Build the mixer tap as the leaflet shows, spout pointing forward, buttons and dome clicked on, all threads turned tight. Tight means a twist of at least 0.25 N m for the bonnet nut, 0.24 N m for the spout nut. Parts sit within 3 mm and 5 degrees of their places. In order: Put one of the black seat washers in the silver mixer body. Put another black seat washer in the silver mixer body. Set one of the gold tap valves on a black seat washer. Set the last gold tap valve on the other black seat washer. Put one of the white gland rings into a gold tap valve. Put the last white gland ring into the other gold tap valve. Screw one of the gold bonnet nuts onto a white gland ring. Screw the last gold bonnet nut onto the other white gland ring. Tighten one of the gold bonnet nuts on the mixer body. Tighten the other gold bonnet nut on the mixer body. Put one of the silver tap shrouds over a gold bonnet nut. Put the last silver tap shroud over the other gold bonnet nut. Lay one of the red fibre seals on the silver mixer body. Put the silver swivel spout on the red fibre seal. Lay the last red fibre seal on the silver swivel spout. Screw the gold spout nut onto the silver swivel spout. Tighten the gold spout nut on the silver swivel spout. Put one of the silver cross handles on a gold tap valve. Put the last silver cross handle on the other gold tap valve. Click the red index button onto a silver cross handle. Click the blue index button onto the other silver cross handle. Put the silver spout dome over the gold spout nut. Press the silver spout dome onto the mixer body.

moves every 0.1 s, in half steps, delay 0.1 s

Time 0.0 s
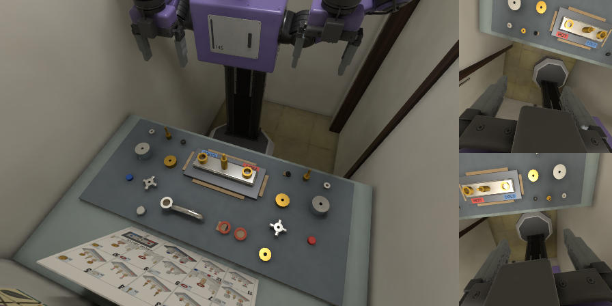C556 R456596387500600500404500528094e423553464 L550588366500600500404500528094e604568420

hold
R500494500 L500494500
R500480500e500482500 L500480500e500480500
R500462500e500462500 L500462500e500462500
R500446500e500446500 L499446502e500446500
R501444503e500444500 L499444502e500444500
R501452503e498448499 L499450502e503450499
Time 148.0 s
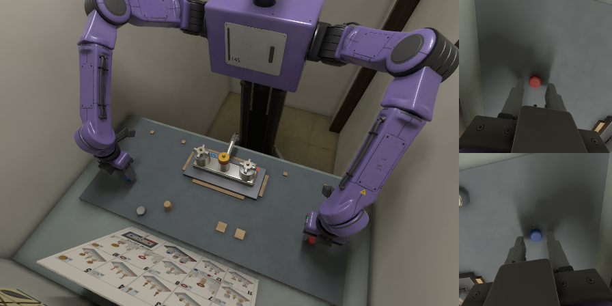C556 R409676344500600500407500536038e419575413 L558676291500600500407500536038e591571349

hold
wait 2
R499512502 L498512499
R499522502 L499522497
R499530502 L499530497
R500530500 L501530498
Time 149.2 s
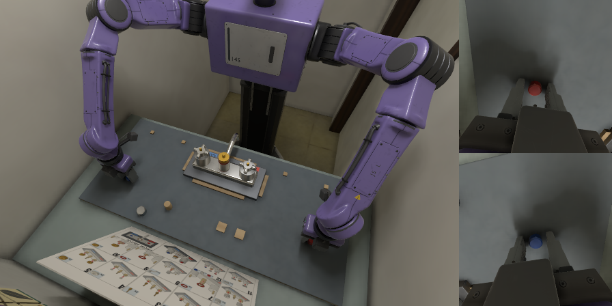C556 R409682344500600500407500536033e419577411 L558682290500600500407500536030e590574347

hold
R500500500 L500500500
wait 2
R500488500 L500488500
R502474501e495488511 L498474504
R518450504 L486450516
R540434509 L471432535e508450527
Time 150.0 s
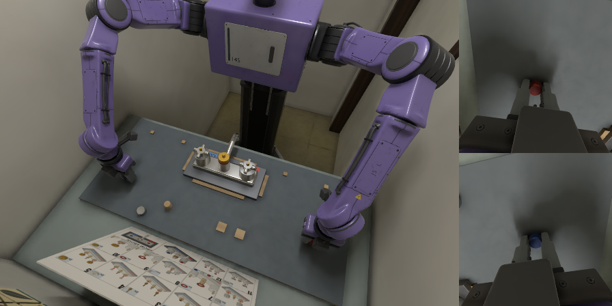C556 R409679344500600500407500536022e419575413 L557679290500600500407500535022e590572349

R571422514 L449420556
R595422518 L435422574
R611428520 L423428586
R617436521 L418436593
R622442521e548444515 L412442595
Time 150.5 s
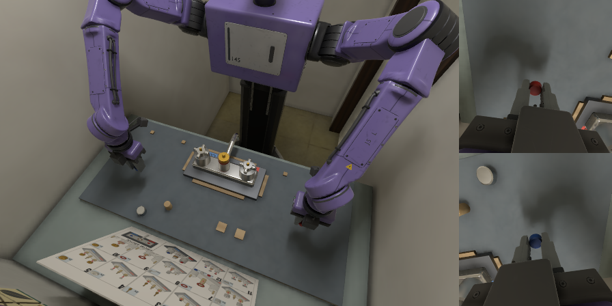C556 R426664347500600500407500536022e426561417 L546664303500600499407500536022e587558357

R626446522 L412446597
R627450523 L411450598e465454544
R627452523 L413452599
R626454522 L413456599
R624458522 L414460596
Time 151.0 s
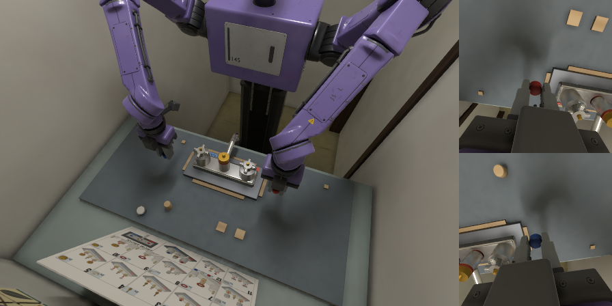C556 R452653351500600500407500536022e438550419 L527653324500600500407500535022e579547367

R609464520 L421466585
R591472516e541482505 L433470573
R567480512e527490503 L451480553
R545486507 L467486536
hold
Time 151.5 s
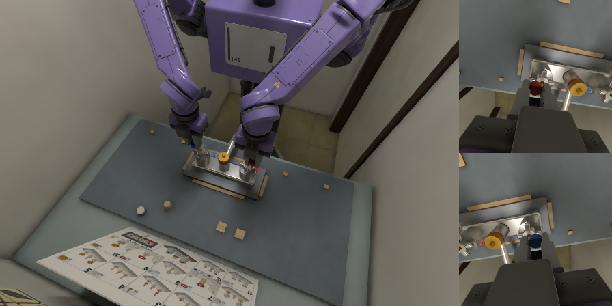C556 R472647355500600500407500536022e447546421 L513647339500600500407500535022e572543374

R511498500
hold
hold
hold
R499512502 L499512502
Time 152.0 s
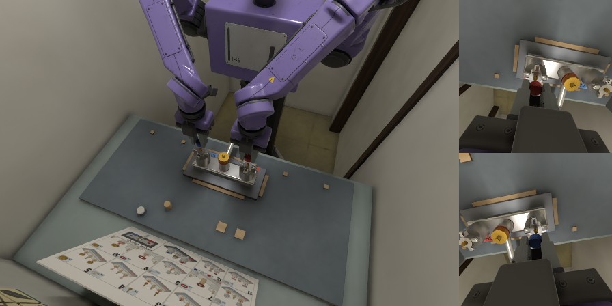C556 R474646355500600500407500536022e448546421 L511646341500600500407500535022e571543375

R497524501 L499524502
R497534501 L499534502
R497536501 L500536500
R500532500 L500534500
R500528500 L500528500e493510486
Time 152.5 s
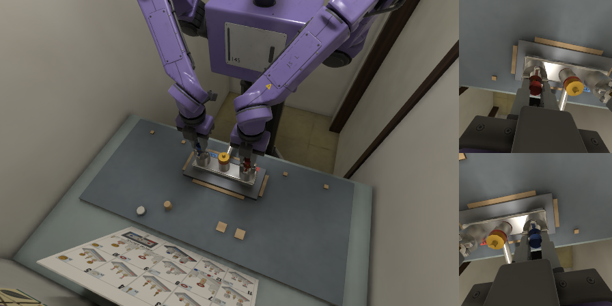C556 R474652355500600500407500536022e448547418 L511652341500600500407500536022e569545373

R502526501 L502526501
R500524500 L500526500499500502500
R500524500 L500524500
R500526500 L500528500
L500530500
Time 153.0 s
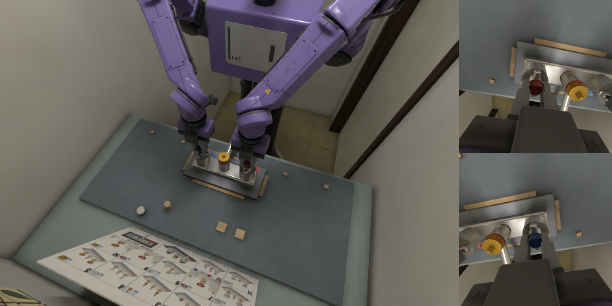C556 R474655355500600499407500536022e449548416 L511655341499600498407500536022e568545371

hold
R500526500
hold
hold
hold
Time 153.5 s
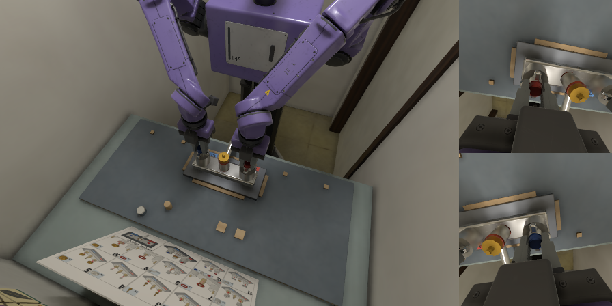C556 R474655355500600499407500536022e449549416 L511656341499600498407500536022e567546371

R500510500 L499510502
R499500502503500499510 L499500502503500499510
R499498502 L499498502
R500494500
hold
R502494501
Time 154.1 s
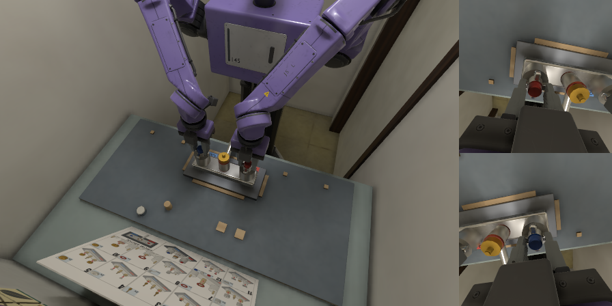C556 R474655356500600500407500536032e449548416 L511656341500600500407500536032e568546372

R500486500 L500488500
R499474497500500500511 L501476498
R491464492 L503462499
R481462483e483498510 L510454498500500500528
R458476466e472514494 L532454492
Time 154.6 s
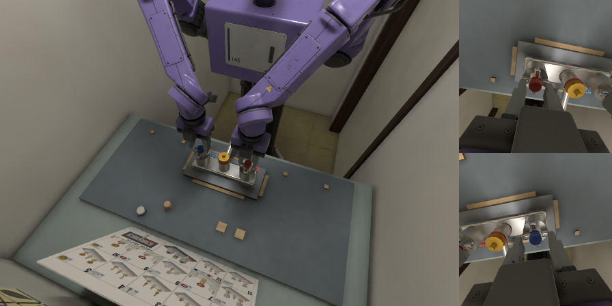C556 R473650354500600500407500536043e448547419 L512650341499600500407500536034e570544373

R436498446 L558458482
R417522426 L588468473
R405540417 L605478470e591494512
R403550413 L604486472
R400558415 L590492474
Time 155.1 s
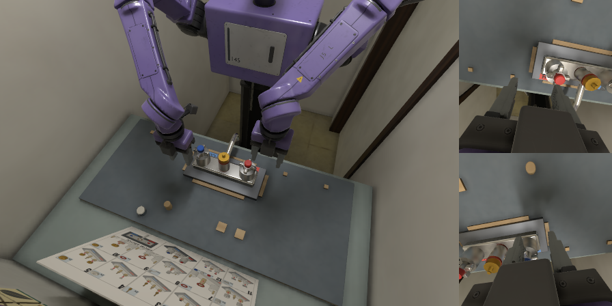C556 R457654340500600501407500536043e441556411 L529643336499600500407499536060e586541376

R402562415 L565494482
R401566417 L542498488
R403566418 L522500494
R406566420
R418560429
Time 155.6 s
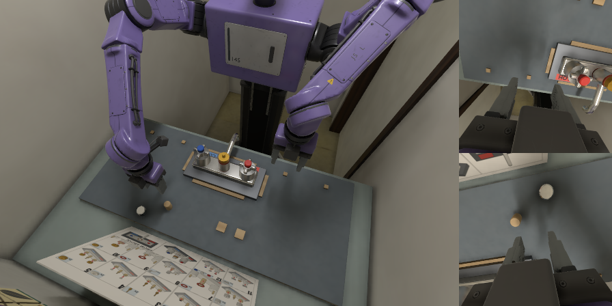C556 R436667323500600501407500536043e437577399 L538643334499600500407499536060e593542378

R433552440
R451538457
R469526471
R483514484
hold
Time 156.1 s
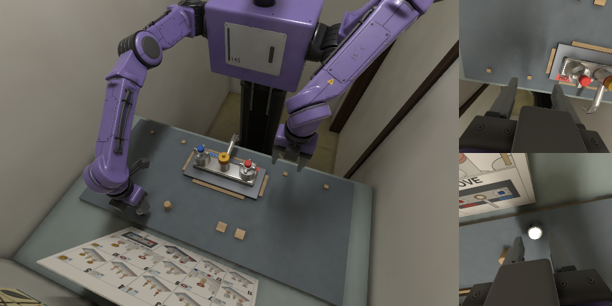C556 R426675314500600501407500536043e439595393 L538643333500600500407500536060e593542378

hold
hold
hold
R503514499
R503528497
R504540500
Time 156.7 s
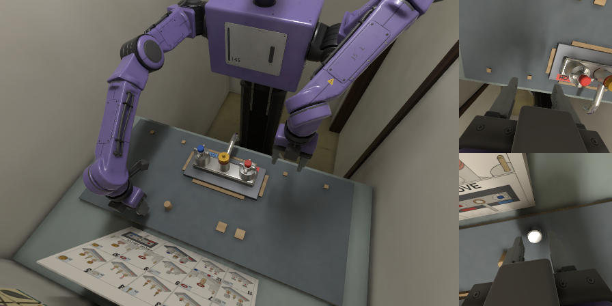C556 R426676314500600500407500536043e439597393 L538643334499600500407500536060e593542378

R503538499
R500526500
hold
hold
R502500501500498500475
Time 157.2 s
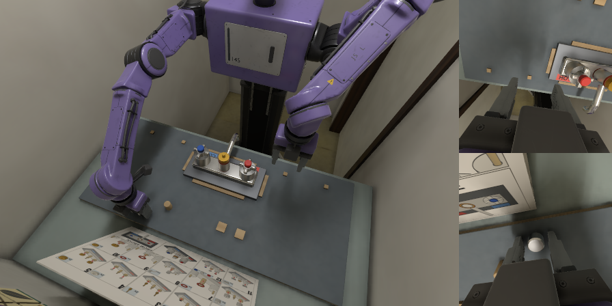C556 R426682313500600500407500536043e440601392 L538643334500600500407500536060e593542378

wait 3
R500500500
hold
hold
R500488500
R502474501
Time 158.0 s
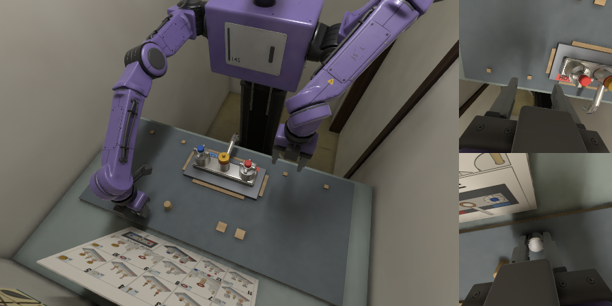C556 R426681313500600500406500535027e440601392 L538643334500600500407500536060e593542378

R514452508
R534434517e485418520
R560426533
R582424543
R597430552
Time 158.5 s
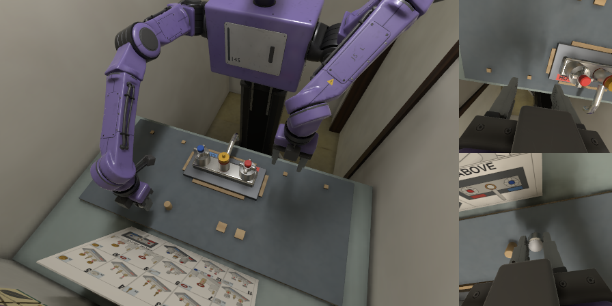C556 R434669317500600500406500535027e438584396 L538643333500600500407500536060e593542378

R607436556
R609444559
R611450560
R613454561e536430533
R613456561e538436532
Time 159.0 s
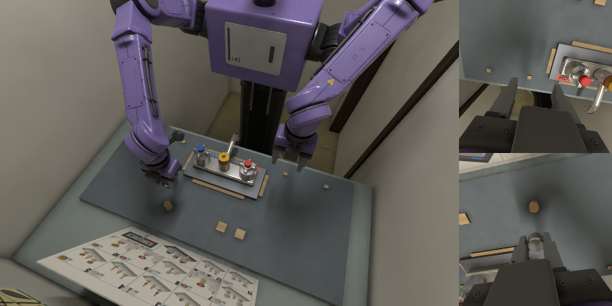C556 R457657329500600499406500535027e444564403 L538643334500600500407500536060e593542378

R615458561e541442531
R616460560e546446529
R614464559e549452528
R608466556e549460528
R596472551e544468524
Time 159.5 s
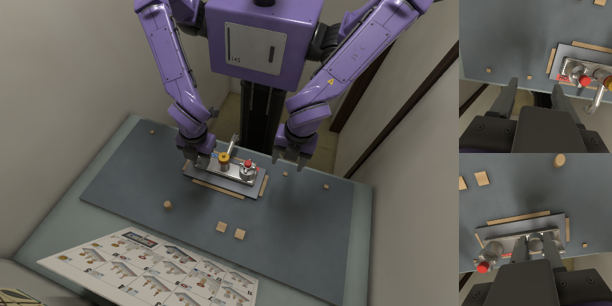C556 R480649341500600500406500535027e454553410 L538643334500600500407500536060e593542378

R582476543e537476521
R559484530e527482514 L500498500
R539490521e518490508
R519494511e509494504
Re504498502
